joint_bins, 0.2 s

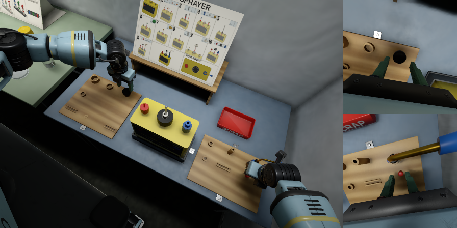R joints 112 70 -111 94 81 -54 24, 507 -461 51, 20 2 -98, 7 -100 0, 29. L joints 108 32 -100 78 -94 75 -129, 579 207 72, -1 0 -100, 7 -100 0, 55. Torso joints 409. Base. Camera 222 -203 769, 43 19 -88, 49 -87 6

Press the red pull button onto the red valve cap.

128 128 128 128 128 128 128 68 128 128 128 128 128 128 128 128 128 128 128 128
